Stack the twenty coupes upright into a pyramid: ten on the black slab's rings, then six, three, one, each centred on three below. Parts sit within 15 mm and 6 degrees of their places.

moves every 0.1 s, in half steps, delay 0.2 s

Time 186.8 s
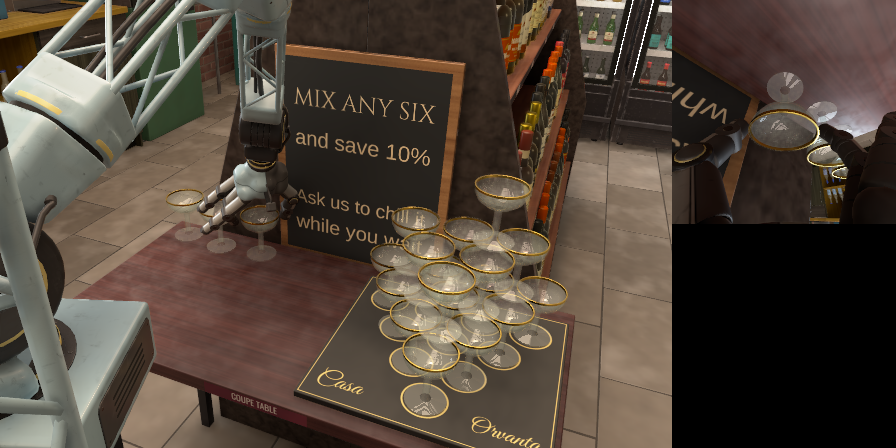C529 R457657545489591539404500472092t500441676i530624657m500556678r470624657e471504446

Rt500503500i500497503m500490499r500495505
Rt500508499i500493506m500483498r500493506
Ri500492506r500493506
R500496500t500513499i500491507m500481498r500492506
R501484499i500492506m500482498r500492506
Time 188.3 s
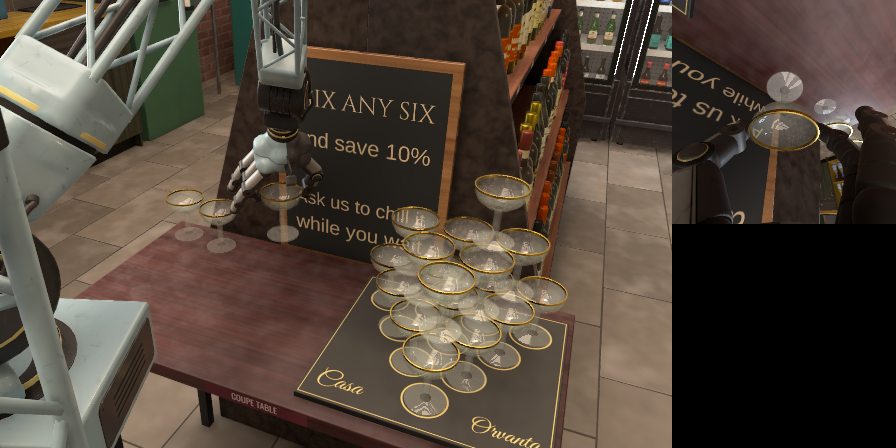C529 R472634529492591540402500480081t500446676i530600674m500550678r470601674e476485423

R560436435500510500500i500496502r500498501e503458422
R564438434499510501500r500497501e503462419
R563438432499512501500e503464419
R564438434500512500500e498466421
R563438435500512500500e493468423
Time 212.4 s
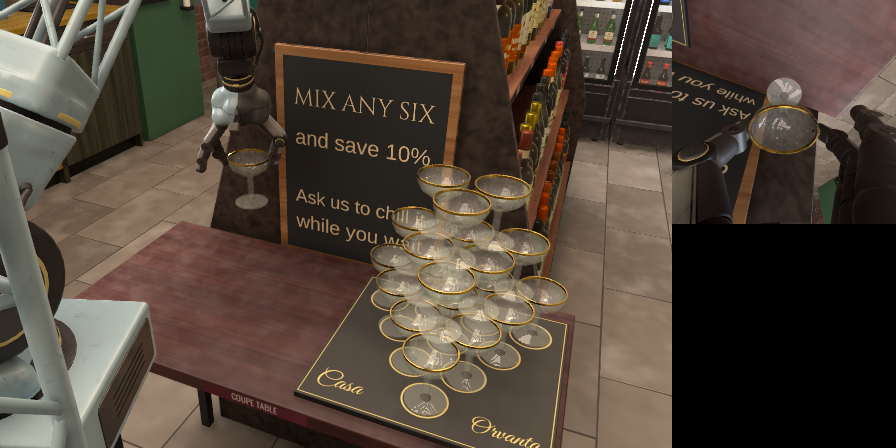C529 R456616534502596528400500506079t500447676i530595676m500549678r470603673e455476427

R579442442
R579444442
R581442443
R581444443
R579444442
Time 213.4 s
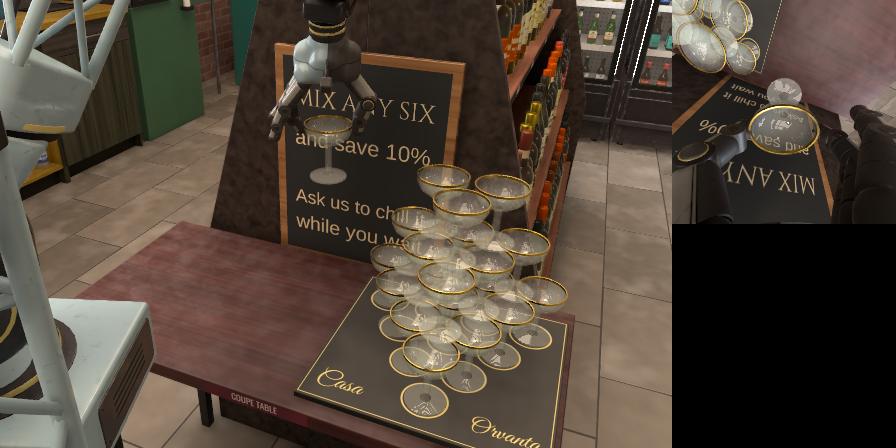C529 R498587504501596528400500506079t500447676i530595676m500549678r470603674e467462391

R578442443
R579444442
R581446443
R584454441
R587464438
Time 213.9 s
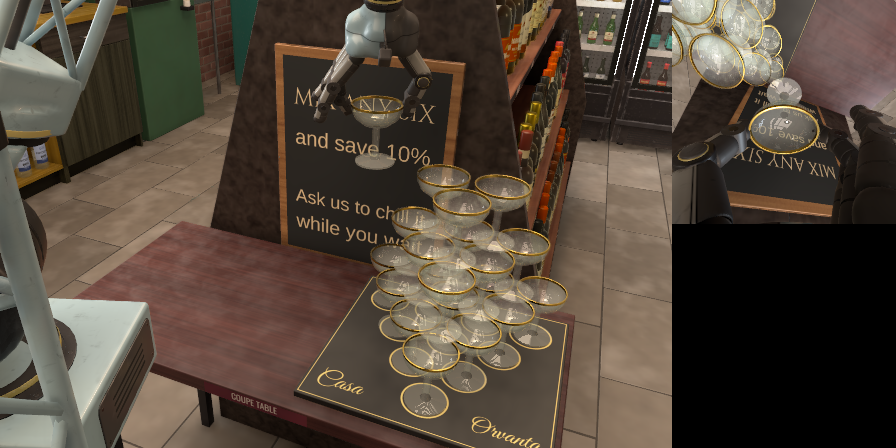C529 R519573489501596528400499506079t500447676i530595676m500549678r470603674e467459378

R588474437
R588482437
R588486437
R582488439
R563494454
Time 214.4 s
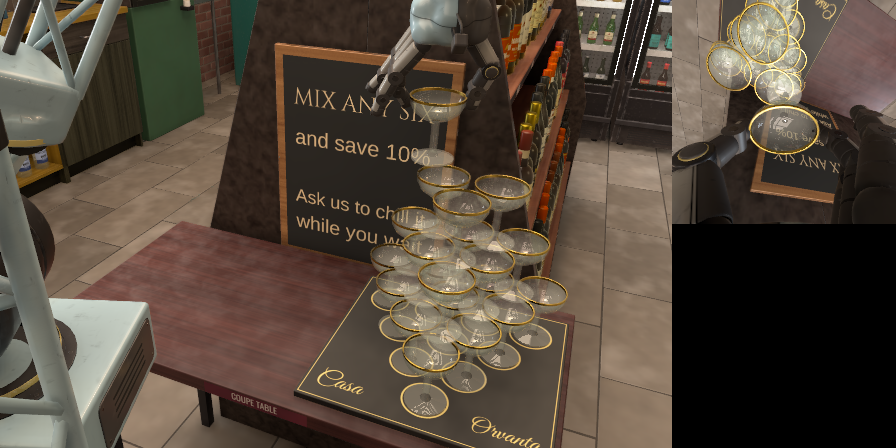C529 R541566473501596528400499506079t500447676i530595676m500549678r470603674e471460369

R541502471
R519502488500500497500
R506500495
Re503502494
hold
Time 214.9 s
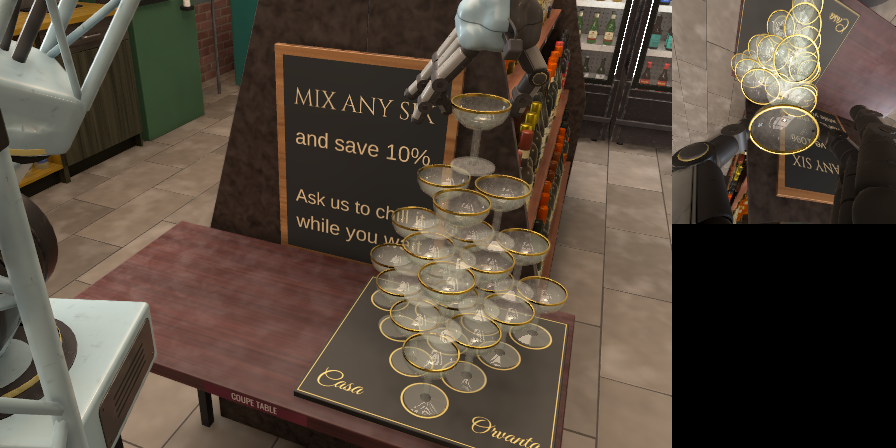C529 R554565464501596528400500506079t500447676i530595676m500549678r470603674e477462365

hold
R499512501
R497526503
R499534501
R500530500
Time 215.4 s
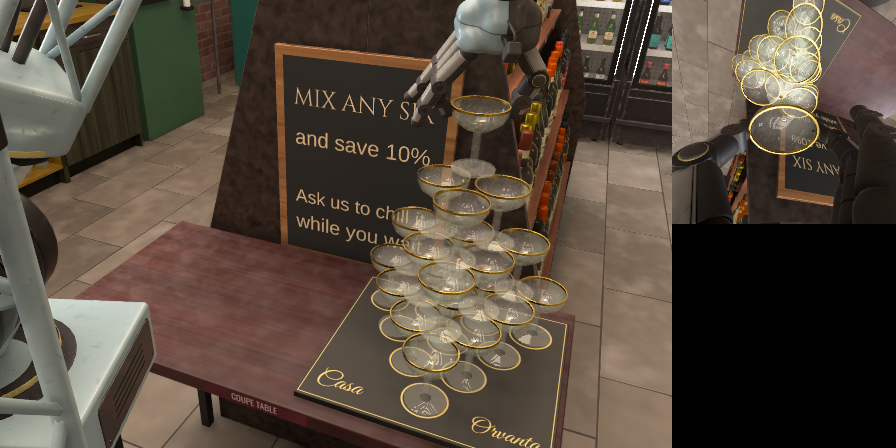C529 R554567464502596528400500506079t500447676i530595676m500549678r470603674e477463365

R499520499
R499512499
R499506499
hold
hold
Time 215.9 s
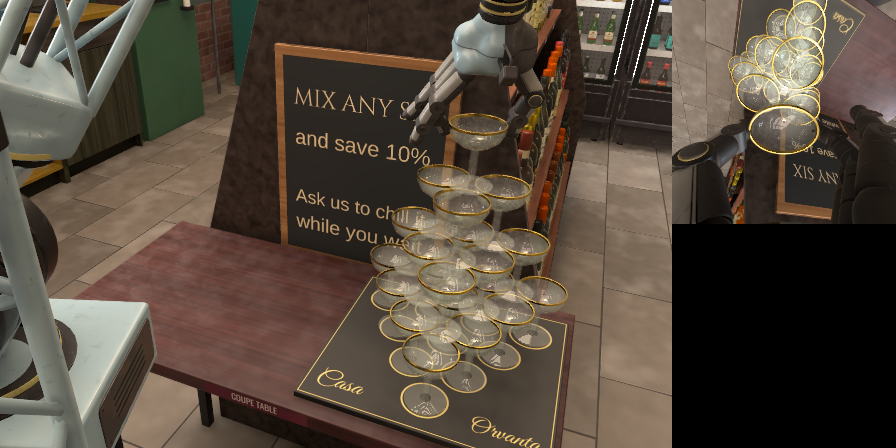C529 R554574464502596528400500506079t500447676i530595676m500549678r470603674e480464365

hold
Rt500508500m500487499r500504497
Rt500503500m500496500r500502499
Rt500499500m500501500r500501500
hold
Rt500499500
Rt500499500m500501500r500499500
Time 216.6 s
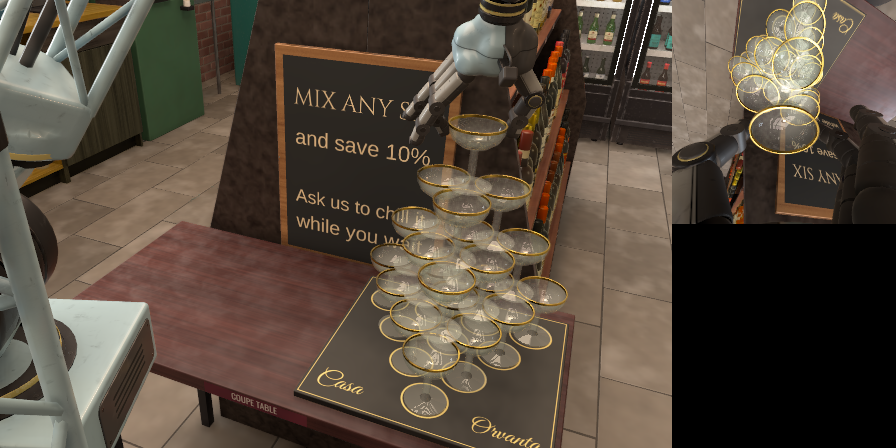C529 R554574464502596528400500506082t500446676i530595676m500551678r470603674e480464365

R500500500t500497500i500505497m500503500r500504498
Rt500493500i500513493m500508500r500511493
Rt500491500i500519489m500508500r500515490
Rt500494500i500519488
R500498500i500515489m500504500r500507494
R499484501t500496500i500511492m500506500r500506495
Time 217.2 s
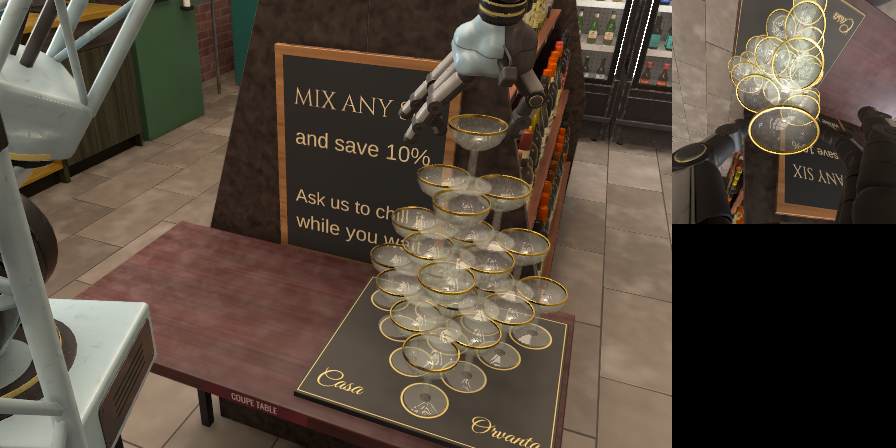C529 R554574464502596528400500506094t500440676i530606670m500557678r470612668e480464365

R499464501t500493500i500507494m500508500r500508493
R497432497t500489500m500510500r500510492
R495414488t500488500i500502498m500510500r500505496
R482424462r500503497
R470452430499500501500
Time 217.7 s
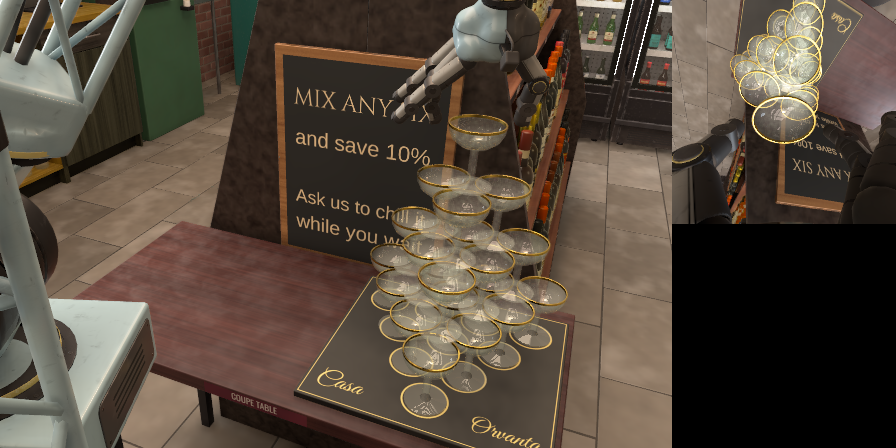C529 R554567464502596528400500506112t500432676i530623658m500567678r470621660e477463365

R461474409t500498500
R457484401
R456490400
R457490404e401468501
R467492425e417476513
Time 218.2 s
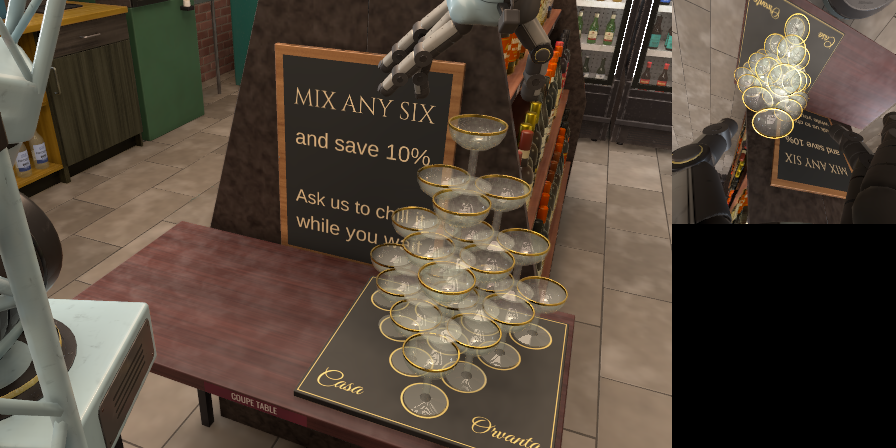C529 R547555449502596528400500506127t500424676i530624657m500574678r470624657e459454357

R477494453
R491498475
R499500490
hold
hold
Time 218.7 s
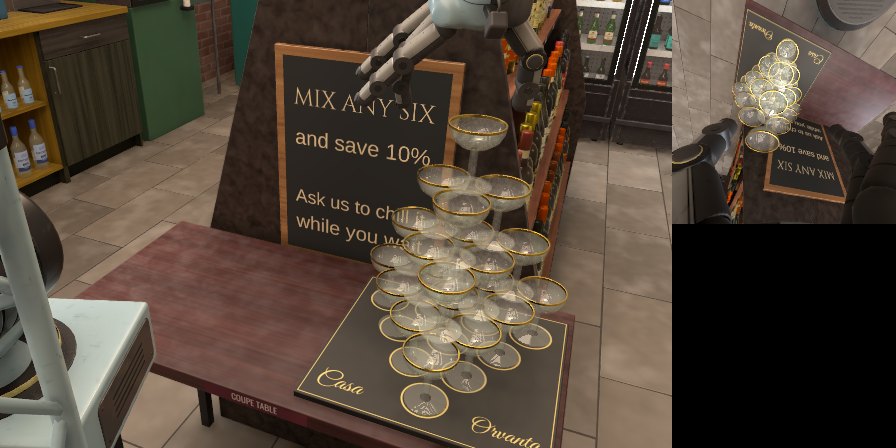C529 R539552430502596528400500506127t500423676i530624657m500574678r470624657e441449358

hold
hold
hold
hold
hold
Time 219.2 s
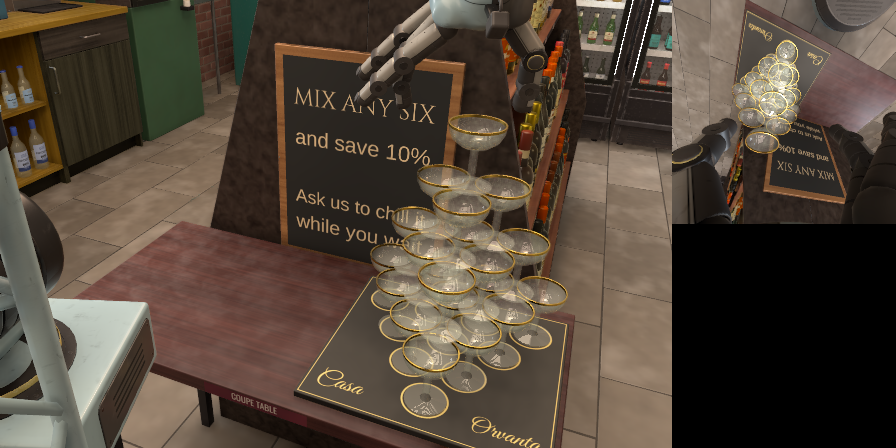C529 R539552430502596528400500506127t500423676i530624657m500574678r470624657e442449358

hold
hold
hold
hold
hold
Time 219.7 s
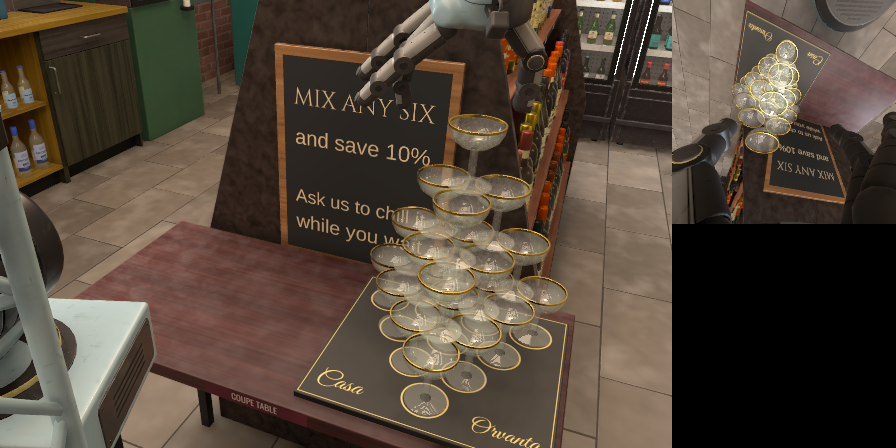C529 R539552430502596528400500506127t500423676i530624657m500574678r470624657e442449358

done
